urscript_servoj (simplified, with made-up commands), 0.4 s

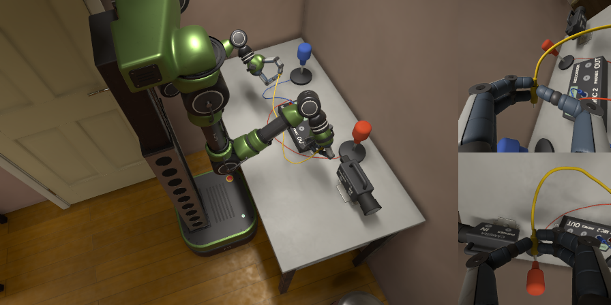R joints 1 -3 127 142 102 57, 441 -288 1080, 7 1 -100, -32 95 -1, 5, tips 0 -11 128, 12 10 130, -12 10 130. L joints 10 -21 127 49 -94 -28, 447 87 1122, 71 -69 -14, -46 -31 -83, 4, tips 0 11 128, 12 -10 130, -12 -11 130. Torso joints 776. Base. Camera 26 -808 2134, 8 51 -85, 95 -30 -9
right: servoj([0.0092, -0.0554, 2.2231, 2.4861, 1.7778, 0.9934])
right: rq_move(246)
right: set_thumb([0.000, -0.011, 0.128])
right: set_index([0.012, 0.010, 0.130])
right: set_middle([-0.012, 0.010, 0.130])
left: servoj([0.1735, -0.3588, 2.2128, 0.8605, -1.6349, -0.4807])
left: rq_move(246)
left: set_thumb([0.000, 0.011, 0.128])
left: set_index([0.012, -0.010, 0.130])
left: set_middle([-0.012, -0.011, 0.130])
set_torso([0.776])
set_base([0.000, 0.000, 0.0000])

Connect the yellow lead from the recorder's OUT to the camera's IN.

right: servoj([0.2291, -0.0337, 1.9656, 2.5188, 1.5946, 1.0532])
right: rq_move(255)
right: set_thumb([0.000, -0.004, 0.124])
right: set_index([0.012, 0.004, 0.127])
right: set_middle([-0.012, 0.003, 0.127])
left: servoj([-0.1512, -0.3508, 2.0344, 1.0394, -1.2939, -0.2084])
left: rq_move(255)
left: set_thumb([0.000, 0.005, 0.124])
left: set_index([0.012, -0.005, 0.127])
left: set_middle([-0.012, -0.003, 0.126])
set_base([0.000, 0.000, -0.0001])
